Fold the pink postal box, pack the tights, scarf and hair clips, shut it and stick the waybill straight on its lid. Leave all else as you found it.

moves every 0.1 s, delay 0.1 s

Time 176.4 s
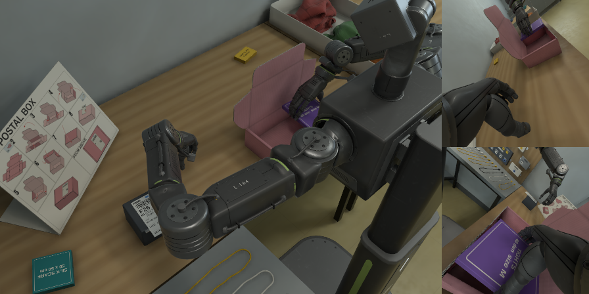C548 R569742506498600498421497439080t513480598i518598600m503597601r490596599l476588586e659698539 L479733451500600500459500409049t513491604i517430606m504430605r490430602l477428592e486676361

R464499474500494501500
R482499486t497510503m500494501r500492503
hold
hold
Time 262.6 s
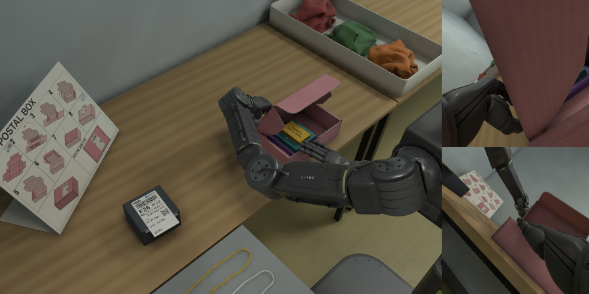C548 R575764468441572536438430537025t546587562i523621581m503629586r486619586l467603571e681744482 L538752509515598514429521433036t513485604i517436605m504437605r489436602l477435592e533712418

R511463486507499513500r499504496e513502490
R500462500510499518500
R490463510512499521500
R486463515513499522500r500500499
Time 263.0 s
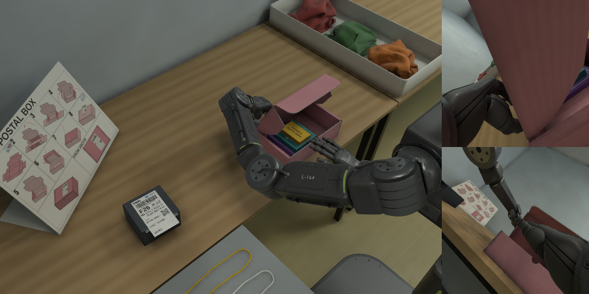C548 R578753464431560540448420531024t546587562i523621581m503628585r486620584l467603571e684745481 L538752509515598514429521433036t513485604i517436605m504437605r489436602l477435592e533712418

R484461517513498522500
R483455518512498520500r500501498
R482447520509499514500e481492520
R480443524504500507500
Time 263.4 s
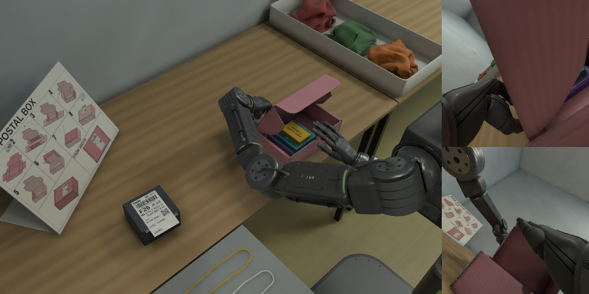C548 R572739470419537546468407519024t546587562i523621581m503628585r486618586l467603571e679743485 L538752509515598514429521433036t513485604i517436605m504437605r489436602l477435592e533712418

R478445527499500498500
R478454530495500491500
R479467530492500485500
R480482530489499481500
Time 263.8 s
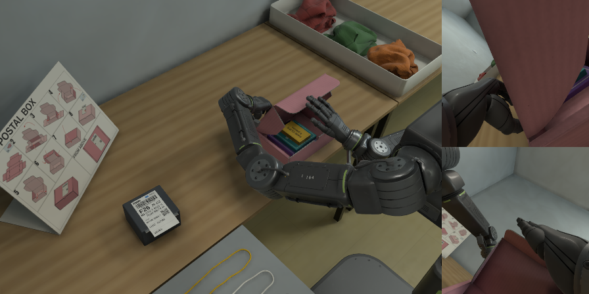C548 R564723479420540546466408520024t546587562i523621581m503628585r486619585l467603571e672740492 L538752509515598514429521433036t513485604i517436605m504437605r489436602l477435592e533712418

R479497530488499479500
R484511523489499480500
R498527506491500484500
R513539488494500490500
